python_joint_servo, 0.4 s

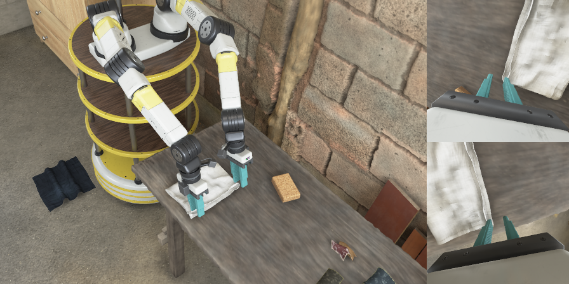R joints 18 76 30 44 -44 53 -84, 852 -236 50, 23 2 -97, 97 6 23, 30. L joints -7 78 22 45 -43 52 -52, 837 -39 56, 26 1 -97, -96 -8 -26, 30. Camera 1624 -769 1379, -55 42 -73, 58 82 3
right.servo_j([0.312, 1.325, 0.526, 0.776, -0.765, 0.925, -1.467])
right.gripper.move(0.030)
left.servo_j([-0.127, 1.358, 0.379, 0.779, -0.758, 0.908, -0.899])
left.gripper.move(0.030)

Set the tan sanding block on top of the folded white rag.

right.servo_j([0.303, 1.262, 0.553, 0.848, -0.791, 0.992, -1.407])
left.servo_j([-0.076, 1.307, 0.377, 0.818, -0.713, 0.851, -0.766])
left.gripper.move(0.054)
